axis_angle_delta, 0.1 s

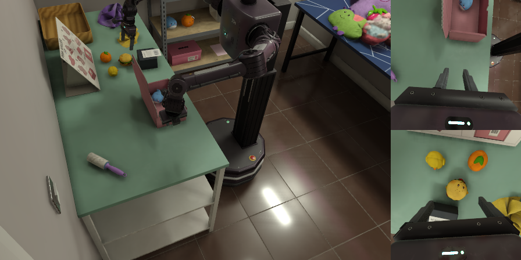R 556 -481 921, 21 3 -98, 16 -99 0, 110. L 554 295 991, -9 -39 -92, -100 0 9, 34. Base. Camera 878 1194 2015, -29 -60 -75, -92 40 4

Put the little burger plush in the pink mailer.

right position: 0.6 -0.2 -3.2
left position: 0.0 0.0 0.0
base: 0.0 0.0 0.0
